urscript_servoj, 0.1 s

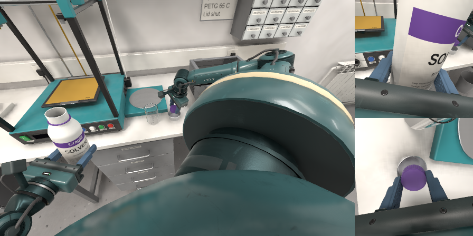R joints -46 84 26 106 -112 58 -49, 382 -508 934, 28 -10 -96, 89 -35 29, 42. L joints 14 8 -34 114 -133 46 -36, 444 -91 1056, 46 -87 -20, -89 -43 -16, 64. Torso joints 487. Camera 74 -67 1415, 38 -58 -72, -84 -55 0
servoj([-0.8027, 1.4646, 0.4456, 1.8554, -1.9489, 1.0098, -0.8565]) # right
rq_move(158) # right
servoj([0.2391, 0.1366, -0.5918, 1.9812, -2.3278, 0.8114, -0.6279]) # left
rq_move(107) # left
set_torso([0.487])

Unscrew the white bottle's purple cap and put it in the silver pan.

servoj([-0.8028, 1.4627, 0.4473, 1.8565, -1.9480, 1.0097, -0.8601]) # right
rq_move(180) # right
servoj([0.2398, 0.1373, -0.5919, 1.9814, -2.3267, 0.8121, -0.6281]) # left
rq_move(130) # left
